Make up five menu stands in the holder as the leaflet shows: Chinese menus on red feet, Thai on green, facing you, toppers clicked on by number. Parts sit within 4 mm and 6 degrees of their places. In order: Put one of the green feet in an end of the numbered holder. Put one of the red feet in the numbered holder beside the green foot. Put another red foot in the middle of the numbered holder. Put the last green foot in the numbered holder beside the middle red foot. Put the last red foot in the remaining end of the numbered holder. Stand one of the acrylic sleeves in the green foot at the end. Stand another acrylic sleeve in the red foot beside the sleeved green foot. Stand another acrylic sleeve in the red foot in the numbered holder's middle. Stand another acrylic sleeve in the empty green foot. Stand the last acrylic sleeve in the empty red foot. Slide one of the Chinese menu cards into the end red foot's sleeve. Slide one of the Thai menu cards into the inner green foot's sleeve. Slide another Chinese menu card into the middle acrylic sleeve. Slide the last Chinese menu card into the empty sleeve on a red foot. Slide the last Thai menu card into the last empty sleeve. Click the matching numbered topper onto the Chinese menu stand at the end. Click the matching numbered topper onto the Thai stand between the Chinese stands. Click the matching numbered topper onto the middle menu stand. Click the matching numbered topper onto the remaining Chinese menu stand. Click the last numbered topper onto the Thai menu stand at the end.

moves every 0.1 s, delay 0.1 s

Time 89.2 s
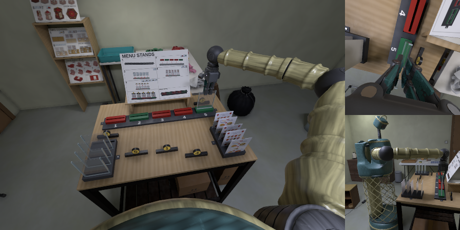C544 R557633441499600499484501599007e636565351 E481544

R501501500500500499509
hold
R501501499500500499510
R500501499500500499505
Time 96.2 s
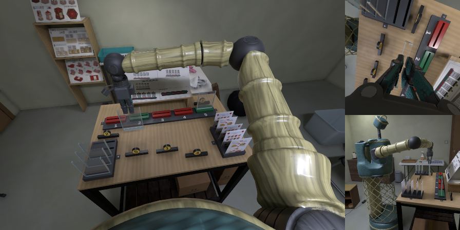C544 R449620387500600500483500599007e566551379 E481544

R552499535
R552499535e544506490
R552499535e542507489
R551500535e540506488
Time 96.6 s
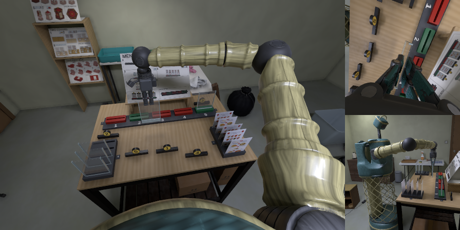C544 R470620401499600500483500599007e587553376 E481544

R551499535e536505488
R551499535e534504487
R550499534e531504487
R548499532e527505488
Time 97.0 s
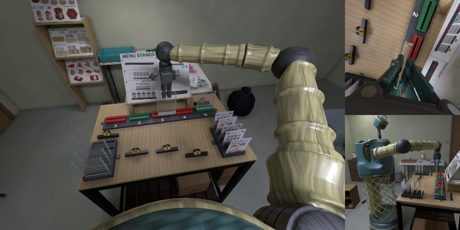C544 R496620418499600499483500599007e603556370 E481544

R543499529e522506490
R537499526e518504491
R530502521
R525504516
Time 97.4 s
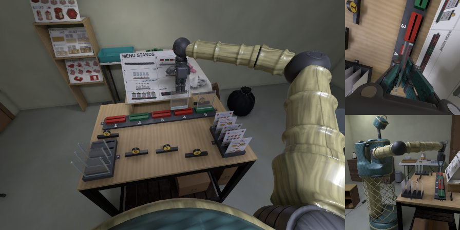C544 R513620430499600499483501599007e614558365 E481544

R516508511
R507511505
R502510502
R500505500
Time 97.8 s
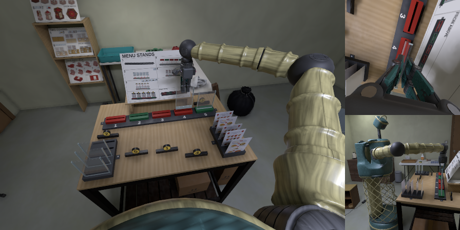C544 R521624435500600500483500599007e617560364 E481544

hold
hold
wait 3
R499499499
R498499499
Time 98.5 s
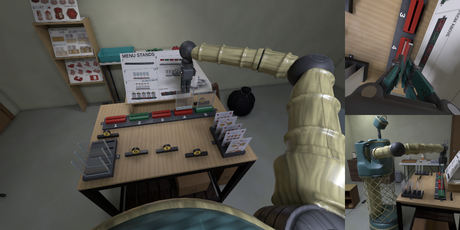C544 R521625435500600500483500599007e617560364 E481544

hold
hold
hold
R498503498
R496506497
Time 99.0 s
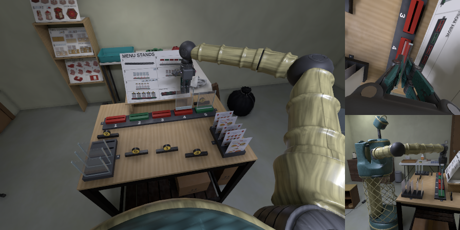C544 R520625435500600500483500599007e617560364 E481544

R497507498
R499506499
R499509499
R499511499
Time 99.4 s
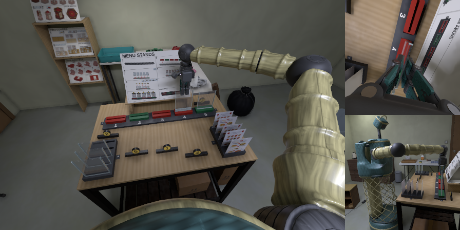C544 R520628434500600500483500599007e616561364 E481544

R499510500
R500508500
hold
hold
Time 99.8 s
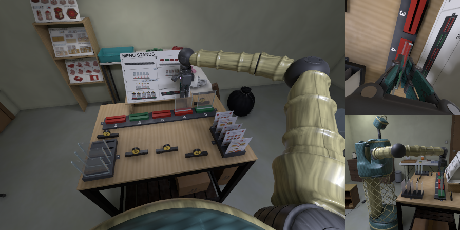C544 R520633435500600500483500599007e616563365 E481544

hold
R499501499500500500509
hold
R499501500500500500510
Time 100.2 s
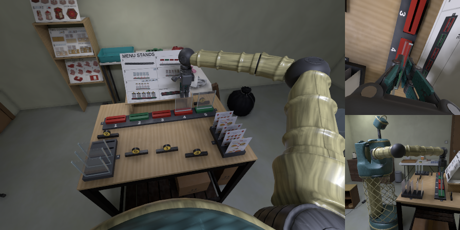C544 R520633434500600500483500599008e616563365 E481544

R499501500500500500505
R499498500500500500497
R500492499
R499485499500500500505
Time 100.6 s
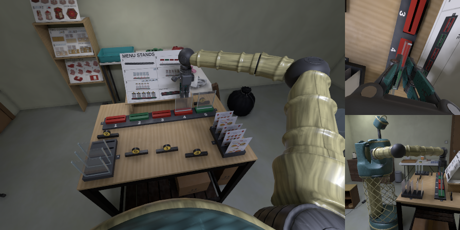C544 R520633434500600500483500599013e616563365 E481544

R497477498
R493471495e498492500
R484476487
R475485479
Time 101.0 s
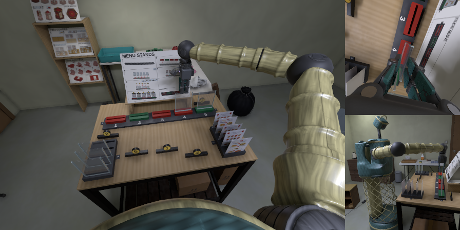C544 R517622433499600500483500599018e616560364 E481544

R463493472
R455498465
R452501462e475497512
R452502461500500500503e474498512
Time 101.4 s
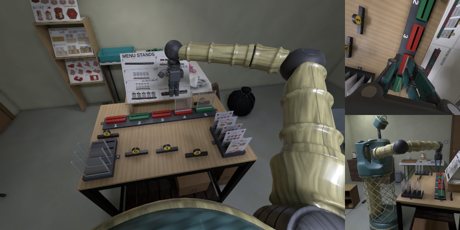C544 R501620420500600500483500599018e610556367 E481544

R451503461e469497513
R451502462e466497513
R450501461
R451501461
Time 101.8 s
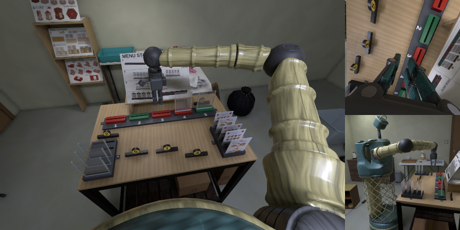C544 R479621403500600500483500599021e596555373 E481544

R451501461
R451502461499500500503e458496510
R451502462e456499509
R451502462e454497507
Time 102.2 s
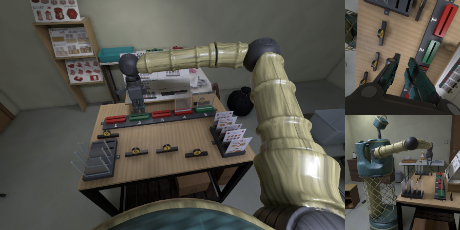C544 R460622388501600500483500599023e578552378 E481544

R451501461e451496505
R451501461500499501500e452499504
R451502461
R453502463
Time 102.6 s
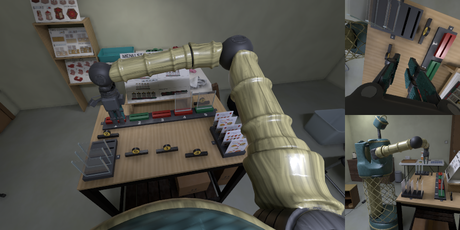C544 R435623369500600500483500598024e556551380 E481544

R455502464
R458502467e453501495
R465506472e460504495
R472511478e469506496
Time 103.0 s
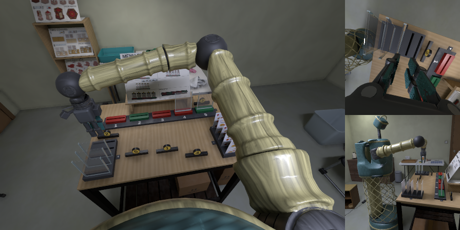C544 R416624353501600500483500598024e534550379 E481544

R482517485e479510498
R491522492
R496521497
R499516500
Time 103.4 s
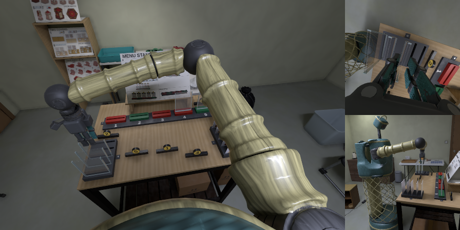C544 R409631348500600500483500598024e523554378 E481544

R500511500
R501506500
hold
R500500500
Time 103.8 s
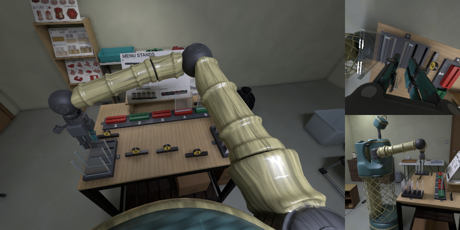C544 R409636348500600500483500598024e523556378 E481544

hold
hold
R500500500500500500476
hold
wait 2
